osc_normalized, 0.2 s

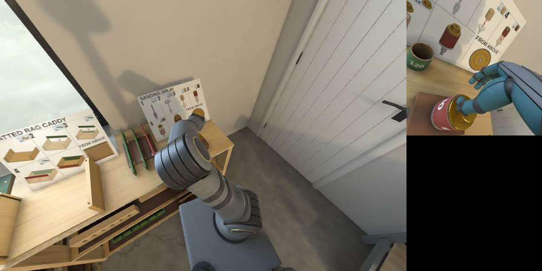R 513 15 145, 2 0 -100, 96 -29 2, 35, tips 22 22 102, 20 69 106, 5 69 105. Base. Camera 16 136 726, 61 -20 -77, -32 -95 0

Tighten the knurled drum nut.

[-0.012, 0.000, 0.007, 0.000, 0.000, 0.000, -0.82, -0.007, -0.003, -0.002, 0.000, 0.000, 0.000, 0.000, 0.000, 0.000, -0.003, 0.000, 0.000]
